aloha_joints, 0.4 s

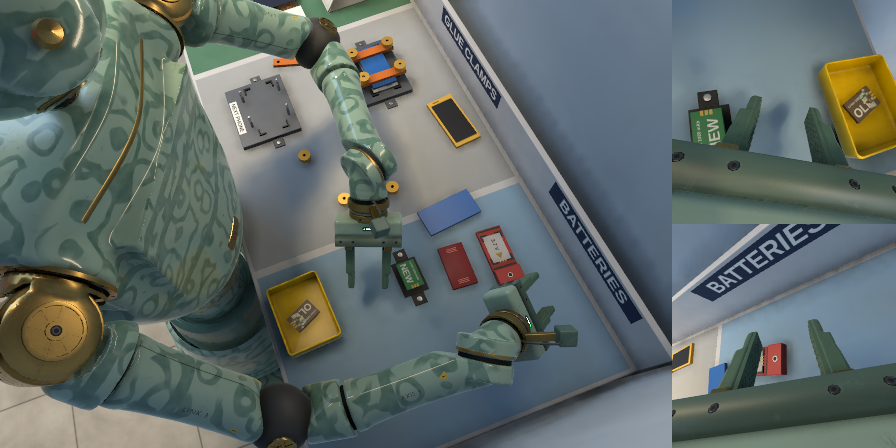R joints 49 13 -33 65 -136 58 -20, 671 -69 931, 54 62 -57, 47 -79 -41, 50. L joints 50 27 -71 107 -132 63 -37, 389 -54 907, 3 -71 -71, -100 -5 1, 48. Torso joints 361. Base. Camera 421 -318 1753, -11 40 -91, 99 9 -8
[0.881, 0.470, -1.239, 1.870, -2.300, 1.099, -0.650, 0.43, 0.859, 0.226, -0.576, 1.135, -2.380, 1.006, -0.351, 0.46, 0.361, 0.000, 0.000, 0.000]

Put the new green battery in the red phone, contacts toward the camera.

[0.822, 0.505, -1.157, 1.884, -2.533, 1.085, -0.358, 0.45, 0.859, 0.226, -0.576, 1.135, -2.380, 1.006, -0.351, 0.46, 0.361, 0.000, 0.000, 0.000]
